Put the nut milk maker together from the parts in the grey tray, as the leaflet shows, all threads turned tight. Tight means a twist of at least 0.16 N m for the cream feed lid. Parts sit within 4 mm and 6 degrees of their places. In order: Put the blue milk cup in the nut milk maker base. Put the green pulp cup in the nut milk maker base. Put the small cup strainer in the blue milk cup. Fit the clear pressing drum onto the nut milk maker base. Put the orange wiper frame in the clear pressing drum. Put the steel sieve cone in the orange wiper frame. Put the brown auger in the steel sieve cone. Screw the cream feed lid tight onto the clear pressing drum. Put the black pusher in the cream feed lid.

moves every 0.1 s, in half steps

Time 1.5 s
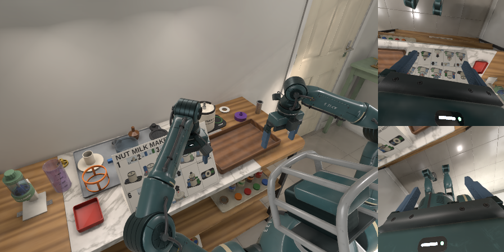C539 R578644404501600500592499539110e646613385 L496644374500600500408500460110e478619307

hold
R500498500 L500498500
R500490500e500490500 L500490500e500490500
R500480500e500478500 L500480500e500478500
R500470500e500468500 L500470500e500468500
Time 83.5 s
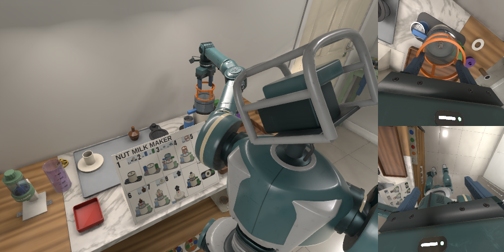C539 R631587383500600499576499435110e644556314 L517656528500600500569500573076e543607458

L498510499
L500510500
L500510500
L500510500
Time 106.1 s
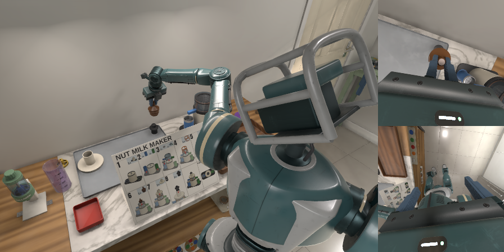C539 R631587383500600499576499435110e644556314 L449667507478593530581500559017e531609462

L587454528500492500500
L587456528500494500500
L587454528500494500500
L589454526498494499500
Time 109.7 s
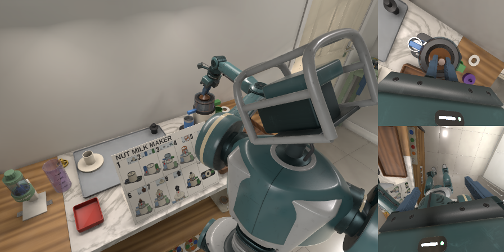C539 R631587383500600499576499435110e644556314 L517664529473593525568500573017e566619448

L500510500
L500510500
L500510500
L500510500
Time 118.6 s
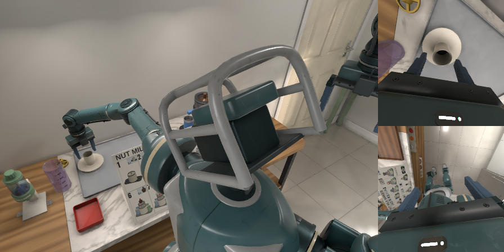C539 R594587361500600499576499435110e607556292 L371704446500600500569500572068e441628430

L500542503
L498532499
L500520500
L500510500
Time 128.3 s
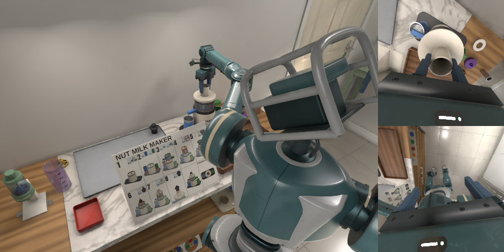C539 R635587386500600499576499435110e648556317 L517659528500600500569500572047e550611461

L500504500500558500500
L500504500502582501500
L500502500503590500500
L500502500500592500500
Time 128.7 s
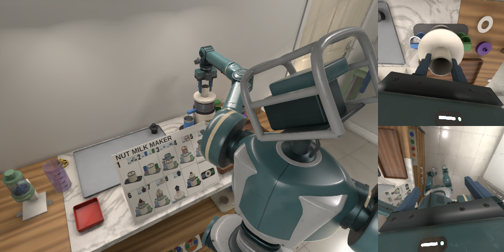C539 R635587386500600499576499435110e648556317 L517660528500600501597500526047e551611460

L500504500500592500500
L498506499501592498500
L500506500500592500500
L500504500500592500500
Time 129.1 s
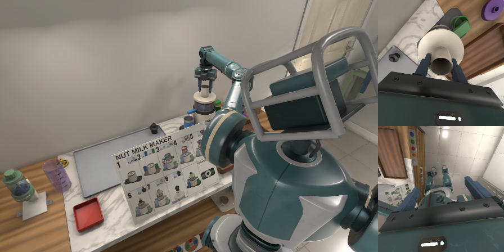C539 R635587386500600499576499435110e648556317 L517660528500600500590500457047e550610460

L500504500500590500500
L500504500500590500500
L500504500501592498500
L500504500501592498500
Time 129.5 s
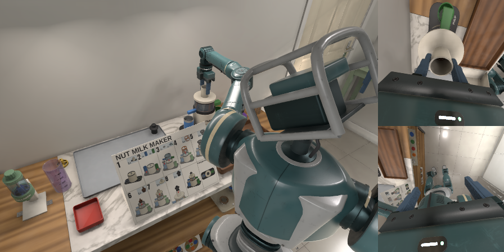C539 R635587386500600499576499435110e648556317 L517661528500600500542500409047e550609460

L500502500501592498500
L500502500501592498500
L500504500501590498500
L500504500501592498500
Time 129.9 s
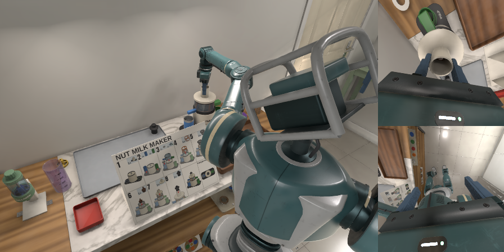C539 R635587386500600499576499435110e648556317 L517661528500600500474500404047e550607460

L500502500501592498500
L501502498501582498500
L501502498501548498500
hold
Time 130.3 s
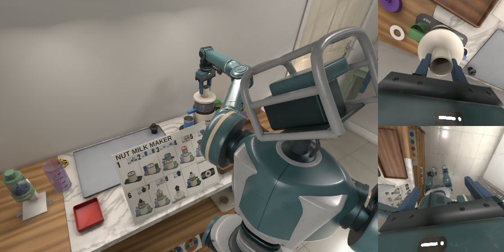C539 R635587386500600499576499435110e648556317 L517661528500600500427500432047e550606460

L500500500500496500500
hold
hold
hold
hold
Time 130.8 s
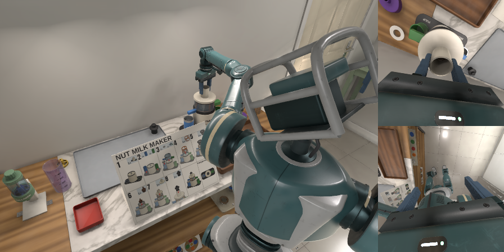C539 R635587386500600499576499435110e648556317 L517661528500600500428499431047e550606460

L500500500500500500510
L500500500500500500509
hold
hold
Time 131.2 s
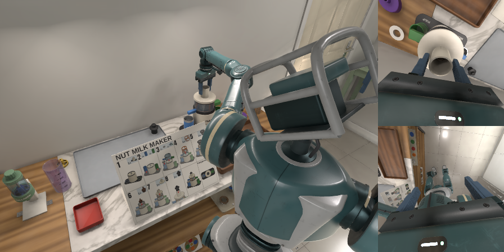C539 R635587386500600499576499435110e648556317 L517661528499600499428499431056e549607460

L500500500500490500500
L500500500500450500500
L500500500500412500500
L500500500500398500500
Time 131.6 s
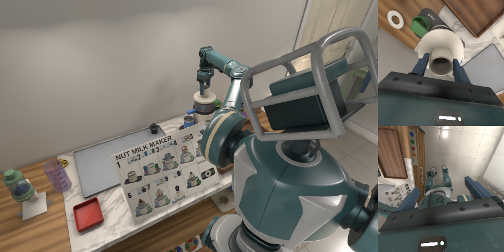C539 R635587386500600499576499435110e648556317 L517661528500600500457500410056e550607460

L500500500500406500500
L500500500500444500500
L500500500500482500500
hold
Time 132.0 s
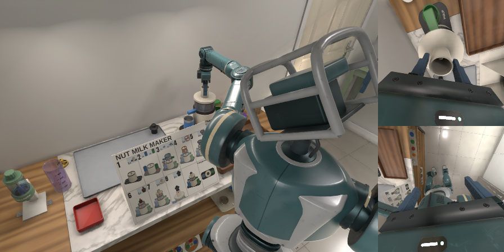C539 R635587386500600499576499435110e648556317 L517661528500600500500500400056e550608460

L500500500500500500487
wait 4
L500500500500500500494
hold
hold
L500500500500502500500
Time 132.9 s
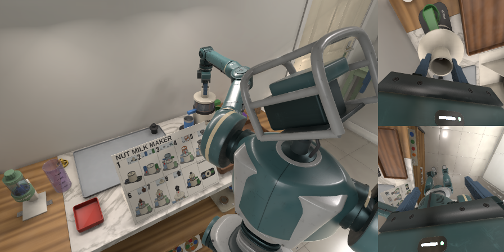C539 R635587386500600499576499435110e648556317 L517661528500600500500500400047e550608460

L500502500500510500500
L500504500500518500500
L500506500500522500500
L500506500500522500500
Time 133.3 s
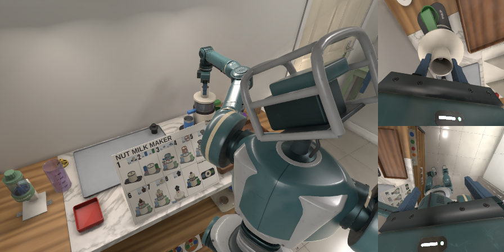C539 R635587386500600499576499435110e648556317 L517661528500600500490500401047e550608460

L500504500500516500500
L500504500500512500500
L500506500500510500500
L500506500500508500500
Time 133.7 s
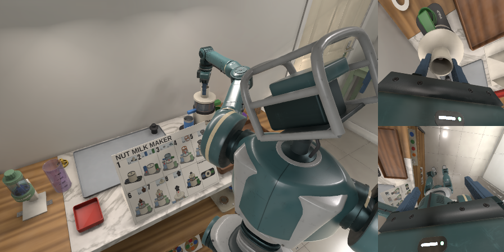C539 R635587386500600499576499435110e648556317 L517661528500600500481500402047e550608460

L500506500500508500500
L500504500500510500500
L501506498500510500500
L501506498500510500500
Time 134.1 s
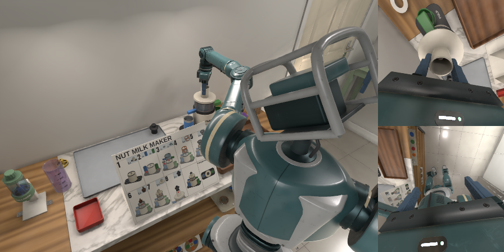C539 R635587386500600499576499435110e648556317 L517661528500600500476500403047e550608460

L500500500500500500500
hold
hold
hold
hold
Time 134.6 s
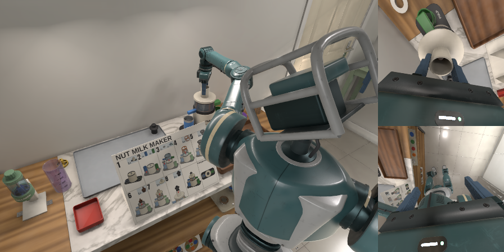C539 R635587386500600499576499435110e648556317 L517661528500600500476500403047e550608460

L500500500500500500513
hold
hold
hold
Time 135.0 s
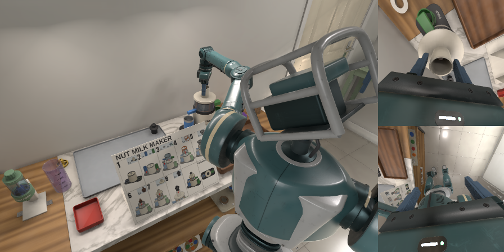C539 R635587386500600499576499435110e648556317 L517661528500600500476500403060e550608460

hold
hold
L500476500
L498448499
L493430499500496500500
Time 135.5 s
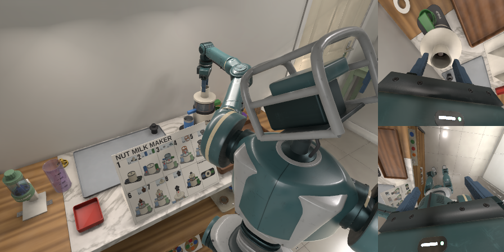C539 R635587386500600499576499435110e648556317 L517654528500600500477500403060e549605460

L485428496500492497500
L466450491499482494500
L449480488499474492500
L437510486497468490500
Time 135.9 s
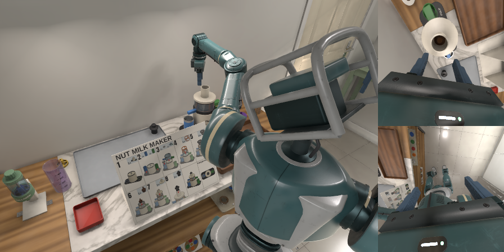C539 R635587386500600499576499435110e648556317 L508645526504600500492500400060e543599460

L433532485499466489500
L430546486500464490500
L428552484500464490500
L430556483501464488500
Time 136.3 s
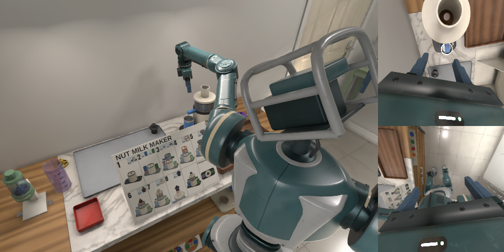C539 R635587386500600499576499435110e648556317 L493655522513599502520499402060e534602463

L430556483503464490500
L430554483503464492500
L431554484503464492500
L430556486505464491500
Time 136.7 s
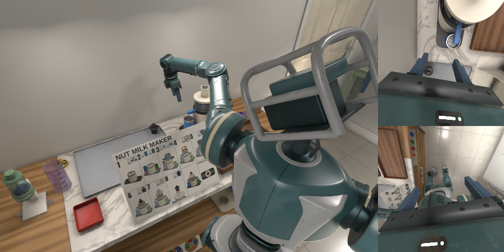C539 R635587386500600499576499435110e648556317 L477668519518598509546500411060e525606465

L428556484506464489500
L428554484506464492500
L430554483506466492500
L431556484506466492500
